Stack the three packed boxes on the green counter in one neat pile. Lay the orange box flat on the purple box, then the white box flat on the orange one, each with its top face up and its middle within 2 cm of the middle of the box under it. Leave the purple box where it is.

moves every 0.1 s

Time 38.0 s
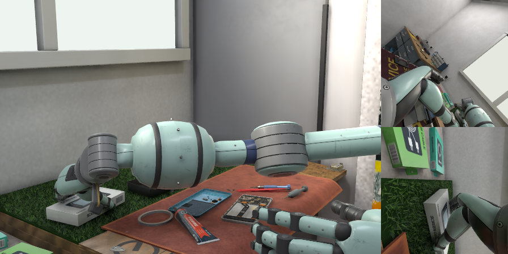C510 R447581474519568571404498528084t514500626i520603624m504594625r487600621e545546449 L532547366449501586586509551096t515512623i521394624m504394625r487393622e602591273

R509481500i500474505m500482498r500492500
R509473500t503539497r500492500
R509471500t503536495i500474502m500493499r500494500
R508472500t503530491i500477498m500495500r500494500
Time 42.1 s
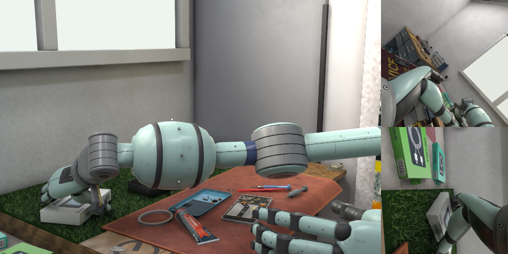C510 R443582470511571570402497518096t515486622i521618616m504605625r487605621e545547449 L532547366449501586586509551096t515512623i521394624m504394625r487393622e602591273

Rt500509502i500501499m500499500r500490500
Rt500511501i500501499m500502500r500490500
Rt500509500r500495500
Ri500502499r500495500
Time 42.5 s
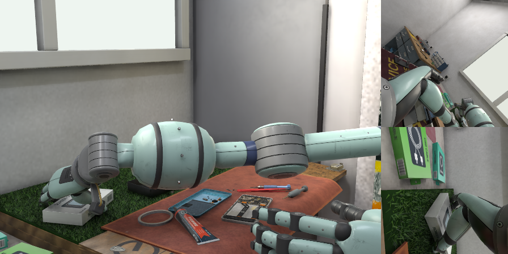C510 R443582470511571570402497518096t515499624i521619615m504604625r488592622e545547449 L532547366449501586586509551096t515512623i521394624m504394625r487393622e602591273

Rt500505500i500502499r500497500
Rt500501500m500499500r500505501
Rt500507501i500497501m500497500r500516500
Rt500515501i499493504m500494501
Rt501524500i499489505m500492501
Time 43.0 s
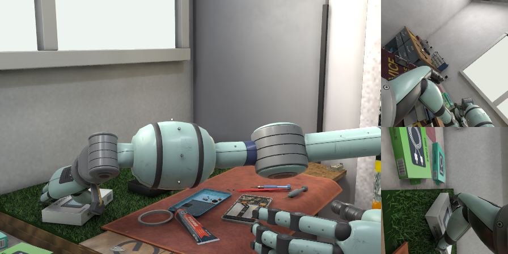C510 R443582470511571570402497518090t515505625i521618616m504602625r487604622e545547449 L532547366449501586586509551096t515512623i521394624m504394625r487393622e602591273

Rt501521499
Ri500494502m500489500
Ri500496502m500486501r500499500
R507496500i500496502m501485500
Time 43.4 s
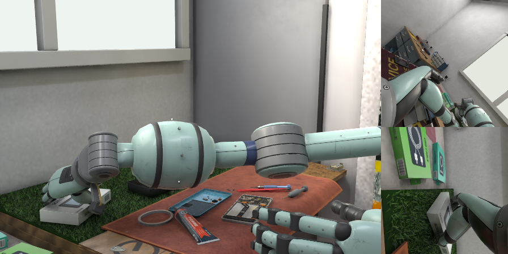C510 R443582470511571570402498518082t515511625i520611619m504604625r487606622e545547449 L532547366449501586586509551096t515512623i521394624m504394625r487393622e602591273

R508493500t501516498i500495502m501484500r500498500
R508488500t500518497i500494502r500498500
R508487501t499522496i500491504m500481500r500495500
R508490500t499525496i500491505m500480500r500493500
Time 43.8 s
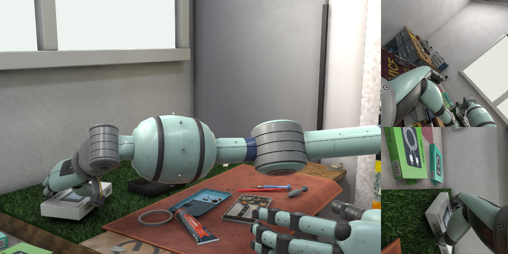C510 R443578470511571570402497518081t516509625i521608621m503602625r488602622e545546451 L532547366449501586586509551096t515512623i521394624m504394625r487393622e602591273

hold
hold
Rt500523497i500494502m501486500
Rt500518498i500497501m501488500
Rt500514499i500499500m502489500
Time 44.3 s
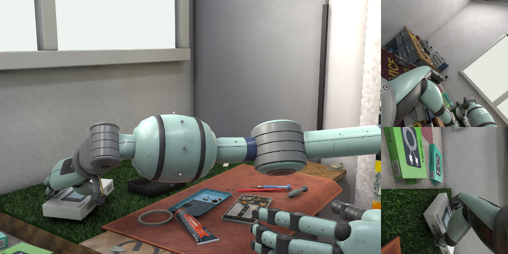C510 R444578470511571570402497518082t515508624i521609622m503601625r488598622e545546452 L532547366449501586586509551096t515512623i521394624m504394625r487393622e602591273

R506498500
Rt500521498i499495502m501485500
Rt500527497i499493503m500483500
hold
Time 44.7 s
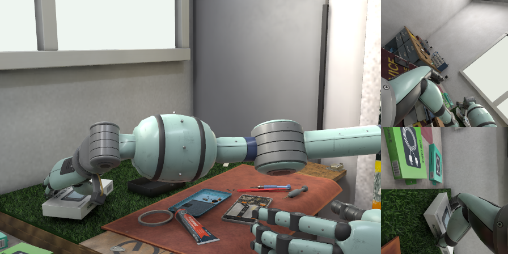C510 R444578470511571570402497518082t515508624i521609622m504601625r488597622e545546451 L532547366449501586586509551096t515512623i521394624m504394625r487393622e602591273

hold
R507497500t501527496
R508489500
R510480502
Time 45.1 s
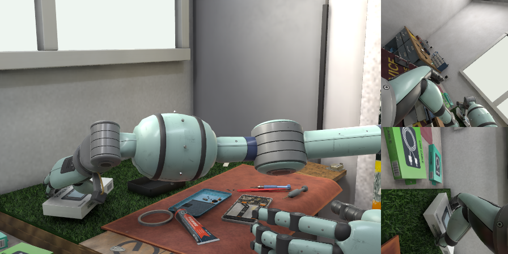C510 R444576470511571570402497518082t515508624i520610622m504601625r488597622e545546453 L532547366449501586586509551096t515512623i521394624m504394625r487393622e602591273

R513471508
R517469517499501501500
R520478532499502501500t500526497i500494502
R522490544499502500500
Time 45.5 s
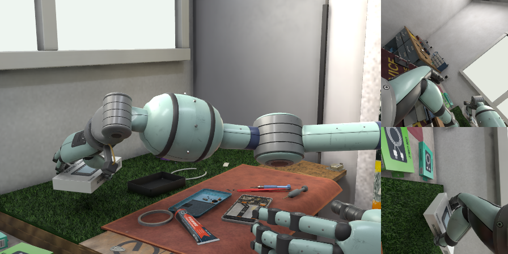C510 R448566475510571570402496518082t515509624i520610622m504601625r488597622e547545464 L532547366449501586586509551096t515512623i521394624m504394625r487393622e602591273

R522497550500503499500t500524497i500496501
R521497550500503500500t500523497i500497501m501485500e511501527
R522498549499503500500t500522498m501484500e512500526
R522497550499503500500t500523497m501483500e513500524
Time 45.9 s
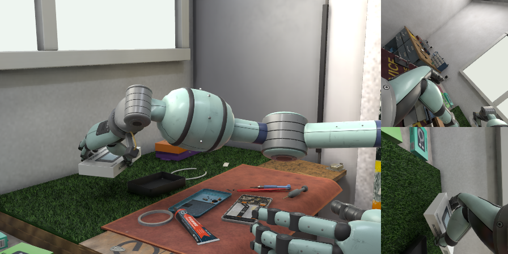C510 R458564498513571569403496522082t515509625i520610621m504601625r488597622e555547481 L532547366449501586586509551096t515512623i521394624m504394625r487393622e602591273

R522498550499503500500t500526497i500495502m500482500
R521498550499503500500
R521498549
R522498550500503500500
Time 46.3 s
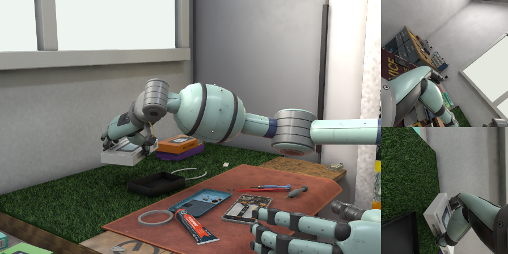C510 R466564518516572567403497526082t515509625i520610622m504601625r488597622e563547493 L532547366449501586586509551096t515512623i521394624m504394625r487393622e602591273

R522498550500503500500
R522498549499503501500
R522498549499502501500
R522498549499502500500
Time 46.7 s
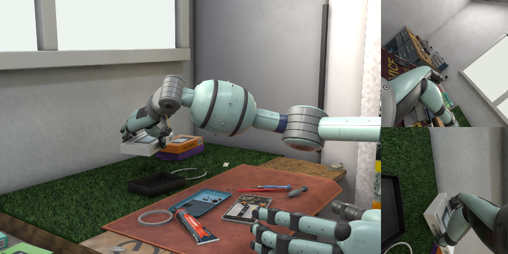C510 R475563539518573566404496529082t515509625i520610622m504601625r488597622e571547502 L532547366449501586586509551096t515512623i521394624m504394625r487393622e602591273

R522498549499503500500
R522498549500503500500e505492505
R522498549500503501500
R523497549500503501500
